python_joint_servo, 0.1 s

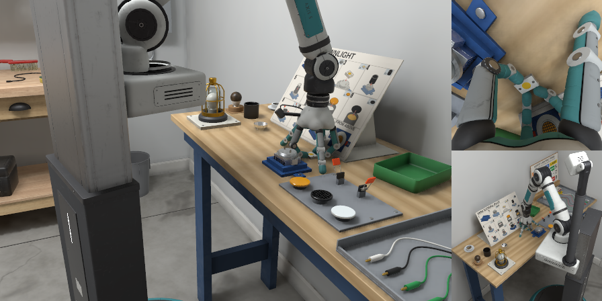R joints 27 38 119 0 23 -9, 453 -199 0, -1 0 -100, 95 -30 -1, 25, tips 0 -22 131, 107 -34 135, 12 16 131, -11 16 131, -107 -34 135. Torso joints 769. Base. Camera -349 -864 405, 56 75 -36, 80 -60 0
arm.servo_j([0.468, 0.669, 2.075, -0.001, 0.405, -0.162])
arm.gripper.move(0.025)
arm.move_thumb(0.000, -0.022, 0.131)
arm.move_index(0.107, -0.034, 0.135)
arm.move_middle(0.012, 0.016, 0.131)
arm.move_ring(-0.011, 0.016, 0.131)
arm.move_little(-0.107, -0.034, 0.135)
torso.move(0.769)
base.move(0.000, 0.000, 0.000)

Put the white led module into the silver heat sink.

arm.servo_j([0.469, 0.672, 2.079, 0.003, 0.393, -0.168])
arm.gripper.move(0.021)
arm.move_thumb(0.000, -0.020, 0.131)
arm.move_index(0.102, -0.033, 0.139)
arm.move_middle(0.010, 0.014, 0.131)
arm.move_ring(-0.010, 0.015, 0.131)
arm.move_little(-0.102, -0.033, 0.138)
